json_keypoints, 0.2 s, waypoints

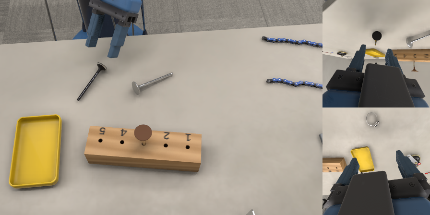R 695 -179 172, 0 0 -100, 0 -100 0, 94. L 391 46 68, 55 -39 -74, 61 79 4, 51. Camera 889 123 636, -50 6 -86, 10 100 1
{"right": {"points": [695.3, -178.9, 291.7, 695.2, -121.9, 171.7, 695.3, -235.9, 171.7]}, "left": {"points": [324.7, 92.7, 156.9, 412.5, 74.0, 69.8, 369.1, 18.3, 66.7]}}

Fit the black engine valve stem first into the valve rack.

{"right": {"points": [695.4, -179.0, 291.6, 695.3, -122.0, 171.6, 695.4, -236.0, 171.6]}, "left": {"points": [319.0, 94.1, 147.7, 410.3, 74.6, 64.4, 370.4, 16.2, 64.4]}}
